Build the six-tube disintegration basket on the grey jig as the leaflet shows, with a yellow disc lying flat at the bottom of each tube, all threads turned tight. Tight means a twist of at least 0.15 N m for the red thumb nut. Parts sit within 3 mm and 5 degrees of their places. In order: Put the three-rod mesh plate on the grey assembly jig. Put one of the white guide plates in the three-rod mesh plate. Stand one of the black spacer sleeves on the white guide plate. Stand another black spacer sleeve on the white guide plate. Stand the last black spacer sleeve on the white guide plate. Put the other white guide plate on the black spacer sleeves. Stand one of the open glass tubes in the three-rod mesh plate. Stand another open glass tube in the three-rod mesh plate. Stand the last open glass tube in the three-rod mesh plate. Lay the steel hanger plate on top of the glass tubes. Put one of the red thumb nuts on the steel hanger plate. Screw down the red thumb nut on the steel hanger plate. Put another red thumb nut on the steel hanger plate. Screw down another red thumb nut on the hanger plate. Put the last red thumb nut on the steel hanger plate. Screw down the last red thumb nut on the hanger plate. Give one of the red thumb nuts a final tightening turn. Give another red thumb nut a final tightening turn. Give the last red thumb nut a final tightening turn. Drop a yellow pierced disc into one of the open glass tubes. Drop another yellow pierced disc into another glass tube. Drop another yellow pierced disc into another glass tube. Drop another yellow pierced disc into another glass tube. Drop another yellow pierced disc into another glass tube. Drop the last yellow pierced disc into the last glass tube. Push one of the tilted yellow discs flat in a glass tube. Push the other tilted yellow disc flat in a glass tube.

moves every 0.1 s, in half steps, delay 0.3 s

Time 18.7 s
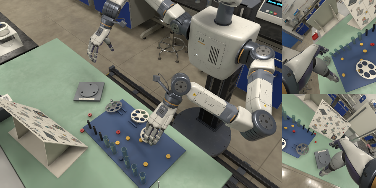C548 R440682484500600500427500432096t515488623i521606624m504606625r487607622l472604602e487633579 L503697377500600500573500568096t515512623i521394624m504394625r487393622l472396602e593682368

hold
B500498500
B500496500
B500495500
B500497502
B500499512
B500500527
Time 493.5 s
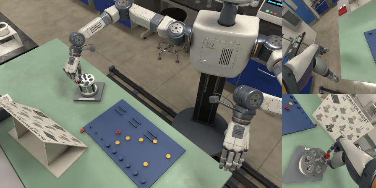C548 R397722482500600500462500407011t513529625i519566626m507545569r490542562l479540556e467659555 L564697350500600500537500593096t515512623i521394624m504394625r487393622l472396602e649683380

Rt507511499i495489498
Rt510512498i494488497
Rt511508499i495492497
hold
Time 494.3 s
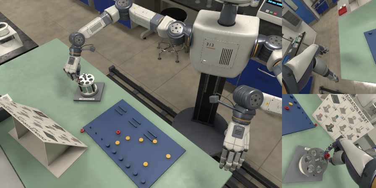C548 R398722482500600500462500407000t506537625i526558626m507545569r490542562l479540556e467659555 L564697350500600500537500593096t515512623i521394624m504394625r487393622l472396602e649683380

hold
Rt508513496i497488496
hold
Rt502499499i498501500
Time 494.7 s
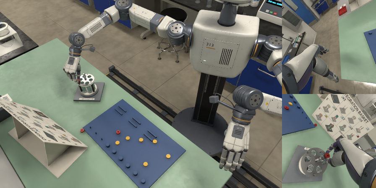C548 R397722482500600500462500407004t513534625i519562626m507545569r490542562l479540556e467660555 L564697350500600500537500593096t515512623i521394624m504394625r487393622l472396602e649683380

Rt501496499i500504500
Rt500495500i500504500
Rt496497500i504503500
Rt490501500i509500500
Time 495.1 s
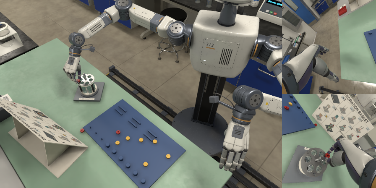C548 R397722482500600500462500407005t516533625i515563626m507545569r490542562l479540556e467660555 L564697350500600500537500593096t515512623i521394624m504394625r487393622l472396602e649683380

Rt486505500i512496500
Rt488507500i510494500
Rt497508499i504492499
Rt505510499i497490498
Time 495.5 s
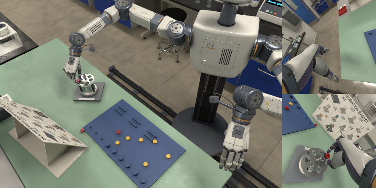C548 R397722482500600500462500407011t512530624i520566626m507545569r490542562l479540556e467660555 L564697350500600500537500593096t515512623i521394624m504394625r487393622l472396602e649683380

Rt510512498i494487496
Rt511508499i495491497
Rt510507499i496492497
Rt510507498i495492497
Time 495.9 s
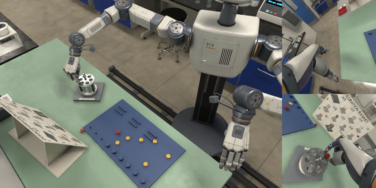C548 R397722482500600500462500408000t503538624i528557625m507545569r490542562l479540556e467660555 L564697350500600500537500593096t515512623i521394624m504394625r487393622l472396602e649683380

Rt510508498
Rt511509497i495491496
Rt511510496i495491496
Rt511511496i495490496
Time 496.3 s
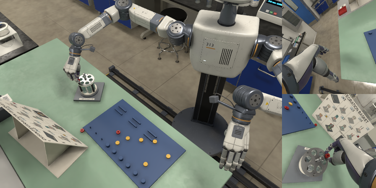C548 R397722482500600500462500407000t506537624i525558625m507545569r490542562l479540556e467660555 L564697350500600500537500593096t515512623i521394624m504394625r487393622l472396602e649683380

Rt510512496
Rt509513496
Rt504500500i498501500
Rt502497500i498503500
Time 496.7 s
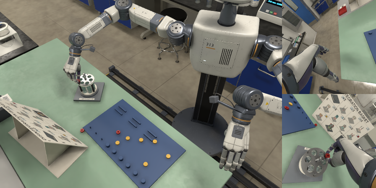C548 R397722482500600500462500407004t511534624i519561626m507545569r490542562l479540556e467660555 L564697350500600500537500593096t515512623i521394624m504394625r487393622l472396602e649683380

Rt502496500i499504500
Rt498497499i502503499
Rt492499500i507501500
Rt487503500i511497500
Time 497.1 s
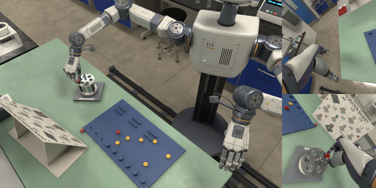C548 R397722482500600500462500407008t516532625i515564626m507545569r490542562l479540556e467660555 L564697350500600500537500593096t515512623i521394624m504394625r487393622l472396602e649683380

Rt487506500i512494500
Rt494508499i507493499
Rt502510499i500491499
Rt508512498i494488497
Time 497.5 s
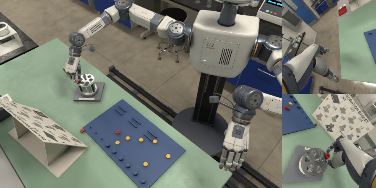C548 R397722482500600500462500407010t509530625i522566626m507545569r490542562l479540556e467660555 L564697350500600500537500593096t515512623i521394624m504394625r487393622l472396602e649683380

Rt510511498i494488497
Rt510507499i495492497
Rt511507499
Rt511508498i495492496
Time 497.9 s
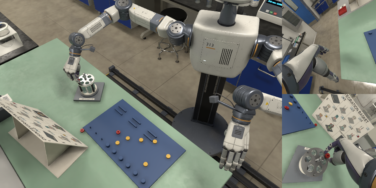C548 R397722482500600500462500408000t504538624i527557625m507545569r490542562l479540556e467660555 L564697350500600500537500593096t515512623i521394624m504394625r487393622l472396602e649683380

Rt511509497i495491496
Rt512510496i495491496
Ri495490496
Rt511512496i496489496
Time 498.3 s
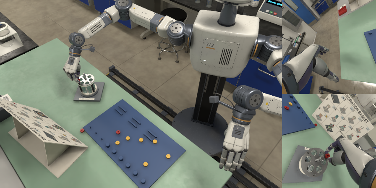C548 R397722482500600500462500408000t506537625i525559626m507545569r490542562l479540556e467660555 L564697350500600500537500593096t515512623i521394624m504394625r487393622l472396602e649683380

Ri497488496
hold
Rt503498500i498502500
Rt502496500i499504500
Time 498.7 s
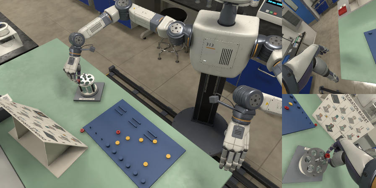C548 R397722482500600500462500407005t513534625i517562626m507545569r490542562l479540556e467660555 L564697350500600500537500593096t515512623i521394624m504394625r487393622l472396602e649683380

Rt500496500i500504500
Rt495498500i505502500
Rt489502500i510499500
Rt487505500i513495500
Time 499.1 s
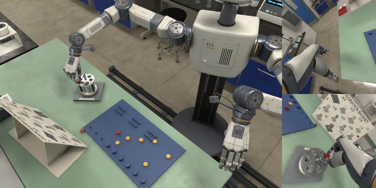C548 R397722482500600500462500407008t516531625i515564626m507545569r490542562l479540556e467660555 L564697350500600500537500593096t515512623i521394624m504394625r487393622l472396602e649683380

Rt491507499i509493499
Rt498508499i502492499
Rt506511499i496489498
Rt510512498i494488497
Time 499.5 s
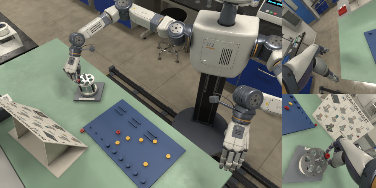C548 R397722482500600500462500407008t506531625i525564626m507545569r490542562l479540556e467660555 L564697350500600500537500593096t515512623i521394624m504394625r487393622l472396602e649683380

Rt511508499i495491497
hold
Rt510508498i495492496
Rt511509497
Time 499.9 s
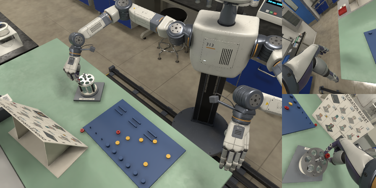C548 R397722482500600500462500408000t505538624i526557626m507545569r490542562l479540556e467659555 L564697350500600500537500593096t515512623i521394624m504394625r487393622l472396602e649683380

Rt511509497i495491496
Rt511510496i495490496
Rt511511496
Rt511513496i497488496
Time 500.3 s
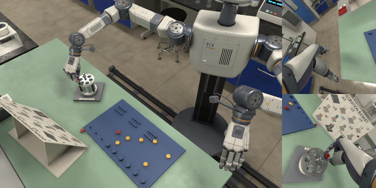C548 R397722482500600500462500407001t506536625i524559626m507545569r490542562l479540556e467660555 L564697350500600500537500593096t515512623i521394624m504394625r487393622l472396602e649683380

hold
Rt505500500i498501500
Rt503497500i499503500
Rt502496500i499504500
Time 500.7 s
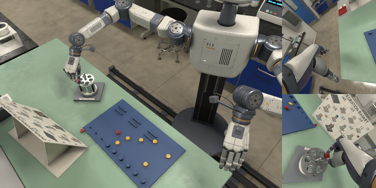C548 R397722482500600500462500407005t512533625i518562626m507545569r490542562l479540556e467660555 L564697350500600500537500593096t515512623i521394624m504394625r487393622l472396602e649683380

Rt498497499i503502499
Rt491500500i508500500
Rt487504500i512496500
Rt488506500i511494500
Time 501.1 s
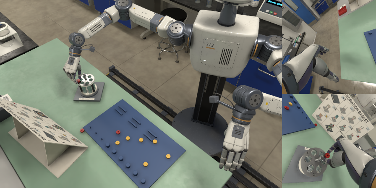C548 R397722482500600500462500407009t516531625i515565626m507545569r490542562l479540556e467660555 L564697350500600500537500593096t515512623i521394624m504394625r487393622l472396602e649683380

Rt495508499i505493499
Rt503510499i498491498
Rt509512498i494488497
Rt511508499
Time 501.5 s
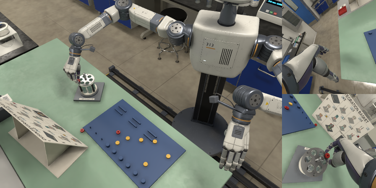C548 R397722482500600500462500407004t502534625i529561626m507545569r490542562l479540556e467660555 L564697350500600500537500593096t515512623i521394624m504394625r487393622l472396602e649683380

Ri495491497
R500502500t510507499
R500502500t510508497i495491496
Rt510509497i495491496
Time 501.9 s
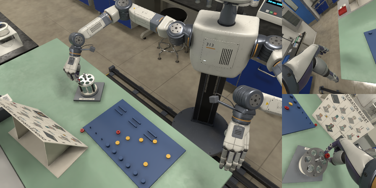C548 R397722482500600500462500407000t504538624i527558626m507545569r490542562l479540556e467660555 L564697350500600500537500593096t515512623i521394624m504394625r487393622l472396602e649683380

Rt511510496i495490496
Rt510511496i495489496
Rt509512496i496488496
Rt508513496
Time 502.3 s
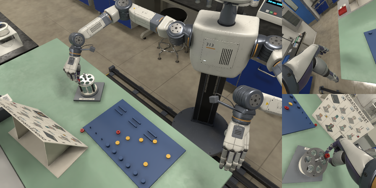C548 R397722482500600500462500407002t508536624i523560626m507545569r490542562l479540556e467660555 L564697350500600500537500593096t515512623i521394624m504394625r487393622l472396602e649683380

Rt503500500i498500500
Rt501497500i499503500
Rt501495500i499504500
Rt499496499i501503499
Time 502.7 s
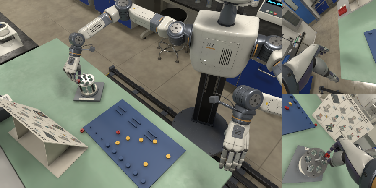C548 R397722482500600500462500407004t516534625i516562626m507545569r490542562l479540556e467660555 L564697350500600500537500593096t515512623i521394624m504394625r487393622l472396602e649683380

Rt493499500i506501500
Rt488503500i511498500
Rt487506500i513495500
Rt492507500i508493500
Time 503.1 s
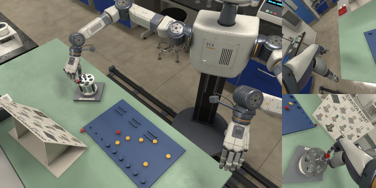C548 R397723482500600500462500407011t516530624i515566626m507545569r490542562l479540556e467660555 L564697350500600500537500593096t515512623i521394624m504394625r487393622l472396602e649683380

Rt500509499i501492499
Rt507512498i495489497
Rt510512498i494488496
Rt510507499i495491497
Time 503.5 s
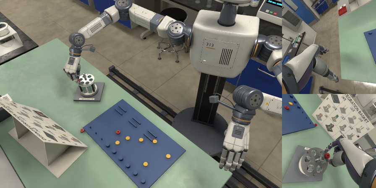C548 R397722482500600500462500407004t502534625i529561626m507545569r490542562l479540556e467660555 L564697350500600500537500593096t515512623i521394624m504394625r487393622l472396602e649683380

Ri495492497
Rt510507498
Rt511508497i495491496
Rt511509497i495491496
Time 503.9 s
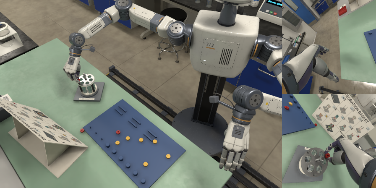C548 R397722482500600500462500408000t505539624i526557625m507545569r490542562l479540556e467660555 L564697350500600500537500593096t515512623i521394624m504394625r487393622l472396602e649683380

Rt511510496i495490496
Rt511512496i496489496
Ri497488496
hold
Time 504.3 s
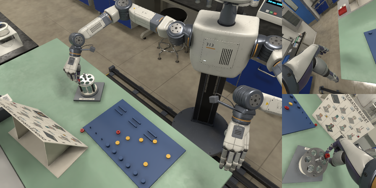C548 R397723482500600500462500407002t508536624i522560626m507545569r490542562l479540556e467660555 L564697350500600500537500593096t515512623i521394624m504394625r487393622l472396602e649683380

Rt503499500i499501500
Rt502496500i500504500
Rt501496500i500504500
Rt496497499i504502499
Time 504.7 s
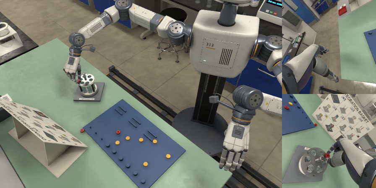C548 R397723482500600500462500407005t515534625i515562626m507545569r490542562l479540556e467660555 L564697350500600500537500593096t515512623i521394624m504394625r487393622l472396602e649683380

Rt490501500i509499500
Rt486505500i512496500
Rt488507500i510494500
Rt496508499i503493499
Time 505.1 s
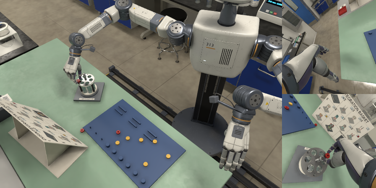C548 R397722482500600500462500408011t514529624i518566625m507545569r490542562l479540556e467660555 L564697350500600500537500593096t515512623i521394624m504394625r487393622l472396602e649683380

Rt505510499i497490498
Rt510512498i494488497
Rt511508499i495491498
hold
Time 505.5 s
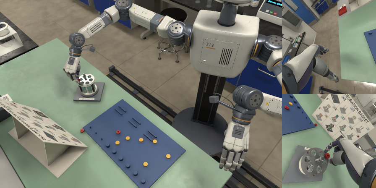C548 R397722482500600500462500408002t501536625i529560625m507545569r490542562l479540556e467660555 L564697350500600500537500593096t515512623i521394624m504394625r487393622l472396602e649683380

Rt510508498i495491496
Rt510508497
Rt511509497i495490496
Rt511510496i495490496
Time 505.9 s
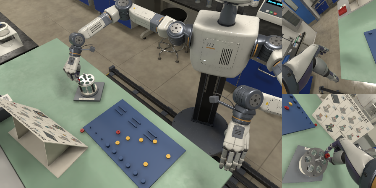C548 R397722482500600500462500408000t506538625i526559626m507545569r490542562l479540556e467659555 L564697350500600500537500593096t515512623i521394624m504394625r487393622l472396602e649683380

Rt512511496
Ri496489496
Rt510513496
Rt505500500i498500500
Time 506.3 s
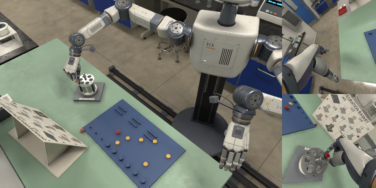C548 R397722482500600500462500407003t508535624i521561626m507545569r490542562l479540556e467660555 L564697350500600500537500593096t515512623i521394624m504394625r487393622l472396602e649683380

Rt502497500i499503500
Rt501495500i500504500
Rt498497499i502503499
Rt492499500i507501500
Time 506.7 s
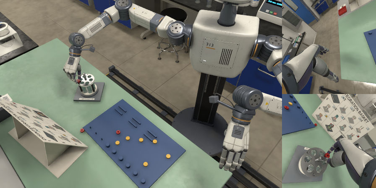C548 R397723482500600500462500407005t516533625i515563626m507545569r490542562l479540556e467660555 L564697350500600500537500593096t515512623i521394624m504394625r487393622l472396602e649683380

Rt487503500i512497500
Rt487506500i512494500
Rt493508500i506493500
Rt502510499i499491498
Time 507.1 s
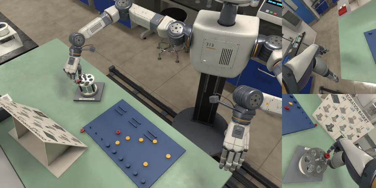C548 R397723482500600500462500407011t511530624i520566626m507545569r490542562l479540556e467660555 L564697350500600500537500593096t515512623i521394624m504394625r487393622l472396602e649683380

Rt509512498i495488497
Rt510511498i494488497
Rt510506499i495492498
Rt510506499
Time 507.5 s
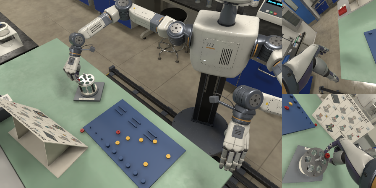C548 R397722482500600500462500407000t503538624i528559625m507545569r490542562l479540556e467660555 L564697350500600500537500593096t515512623i521394624m504394625r487393622l472396602e649683380

Rt511507498i496492496
Rt511509497i496491496
Ri495491496
Rt511511496i495490496
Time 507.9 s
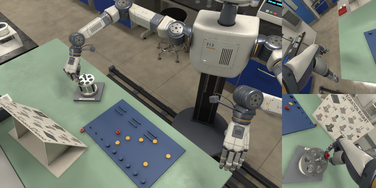C548 R397722482500600500462500407000t506537625i525558626m507545569r490542562l479540556e467660555 L564697350500600500537500593096t515512623i521394624m504394625r487393622l472396602e649683380

Ri495489496
hold
Rt507513495
Rt502498500i499502500
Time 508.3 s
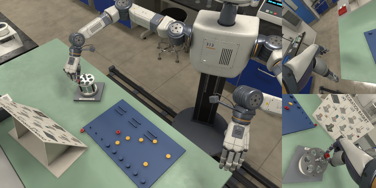C548 R397722482500600500462500407003t511535625i520561626m507545569r490542562l479540556e467660555 L564697350500600500537500593096t515512623i521394624m504394625r487393622l472396602e649683380

Rt502495500i499505500
Rt500496500i500504500
Rt495498500i505502500
Rt489502500i510498500
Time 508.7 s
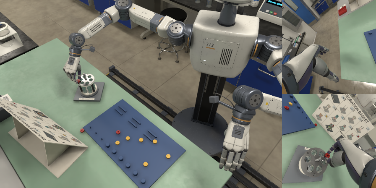C548 R397723482500600500462500407007t516532625i515564626m507545569r490542562l479540556e467660555 L564697350500600500537500593096t515512623i521394624m504394625r487393622l472396602e649683380

Rt486505500i512495500
Rt490507499i509493499
Rt498508499i502492499
Rt506511499i496490498
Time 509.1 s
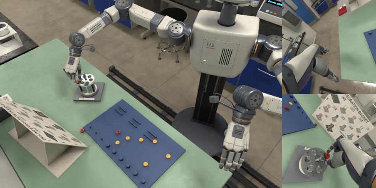C548 R397722482500600500462500407010t511530625i521566626m507545569r490542562l479540556e467660555 L564697350500600500537500593096t515512623i521394624m504394625r487393622l472396602e649683380

Rt510512498i494488496
Rt511507499i495491497
R500502500
Rt511507498i496491497
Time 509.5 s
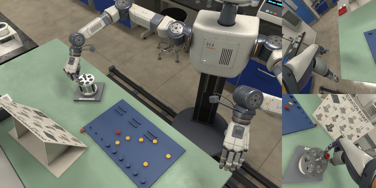C548 R397722482500600500462500408000t503538624i527558625m507545569r490542562l479540556e467660555 L564697350500600500537500593096t515512623i521394624m504394625r487393622l472396602e649683380

Ri495491496
Rt511509497i495491496
Rt512510497i495490496
Rt512511496i496489496
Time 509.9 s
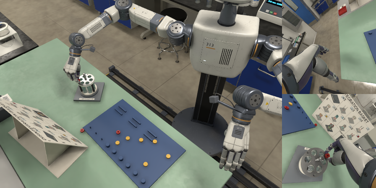C548 R397722482500600500462500408000t506537624i525558626m507545569r490542562l479540556e467660555 L564697350500600500537500593096t515512623i521394624m504394625r487393622l472396602e649683380

Rt511512496i497488496
hold
Rt504500500i498501500
Rt502497500i498504500
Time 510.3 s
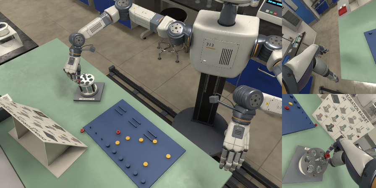C548 R397723482500600500462500407004t511534625i519561626m507545569r490542562l479540556e467660555 L564697350500600500537500593096t515512623i521394624m504394625r487393622l472396602e649683380

Rt501496499i498504499
Rt497497499i502503499
Rt491500500i508500500
Rt487504500i512496500
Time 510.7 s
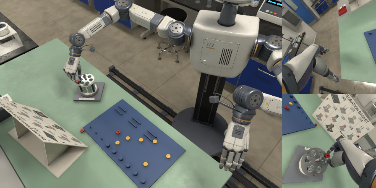C548 R397723482500600500462500407008t516532625i515565626m507545569r490542562l479540556e467660555 L564697350500600500537500593096t515512623i521394624m504394625r487393622l472396602e649683380

Rt488506500i512494500
Rt495508500i505493500
Rt503510499i498491498
Rt509512498i494488497
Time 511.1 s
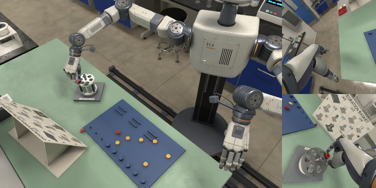C548 R397723482500600500462500407009t508531624i523565626m507545569r490542562l479540556e467660555 L564697350500600500537500593096t515512623i521394624m504394625r487393622l472396602e649683380

Rt511508499
hold
Rt510507499i495491497
Rt511508498
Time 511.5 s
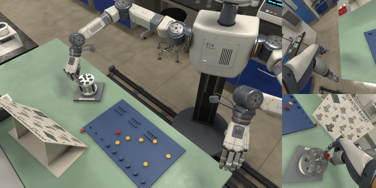C548 R397723482500600500462500408000t504539624i527558625m507545569r490542562l479540556e467660555 L564697350500600500537500593096t515512623i521394624m504394625r487393622l472396602e649683380

Rt511508497i494491496
Rt511510496
Rt511511496i495489496
Rt511512496
